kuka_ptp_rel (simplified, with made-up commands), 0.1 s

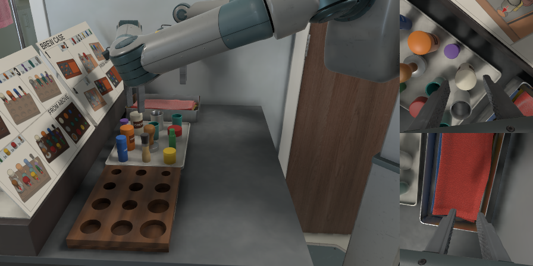R joints 78 -12 -87 35 79 -83 -2, 733 103 143, 0 0 -100, 75 -66 0, 39. L joints 58 44 -59 82 66 -93 -55, 668 368 113, 1 0 -100, 100 7 1, 63. Torso joints 794. Base. Camera -319 894 571, 68 -57 -46, -64 -77 1

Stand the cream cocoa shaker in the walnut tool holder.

L: PTP_REL {A1 -0.28, A2 0.01, A3 -0.05, A4 0.03, A5 -0.13, A6 0.27, A7 0.04}
